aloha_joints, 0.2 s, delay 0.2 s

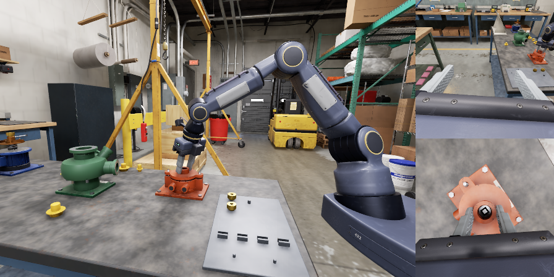R joints 1 36 -24 79 -22 48 52, 557 -441 917, 16 -27 -95, -86 -52 0, 40. L joints 40 -38 -16 124 56 80 75, 274 298 1201, 84 -48 -24, -51 -86 -7, 110. Torso joints 478. Base. Camera 682 234 1145, -30 -94 -17, -95 30 2
[0.701, -0.671, -0.282, 2.166, 0.975, 1.389, 1.305, 1.00, 0.020, 0.633, -0.415, 1.376, -0.392, 0.830, 0.899, 0.36, 0.478, 0.000, 0.000, 0.000]

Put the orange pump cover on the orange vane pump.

[0.701, -0.671, -0.283, 2.166, 0.975, 1.389, 1.304, 1.00, 0.024, 0.642, -0.415, 1.377, -0.391, 0.820, 0.901, 0.27, 0.479, 0.000, 0.000, 0.000]
